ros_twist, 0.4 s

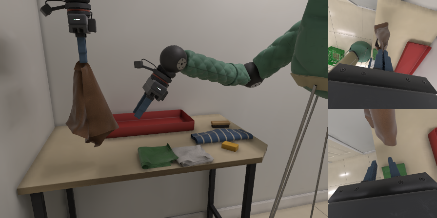R 553 294 196, 27 51 -82, 88 -47 0, 32. L 644 423 372, 0 0 -100, 88 -47 0, 3. Base. Camera -55 697 417, 73 -62 -28, -65 -76 0

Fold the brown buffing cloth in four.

right_twist: {linear: {x: 0.000, y: 0.000, z: 0.000}, angular: {x: 0.00, y: 0.00, z: 0.00}}
right_gripper: {position: 0.032}
left_twist: {linear: {x: 0.000, y: 0.000, z: 0.000}, angular: {x: 0.00, y: 0.00, z: 0.00}}
left_gripper: {position: 0.005}
cmd_vel: {linear: {x: 0.000, y: 0.000}, angular: {z: 0.000}}
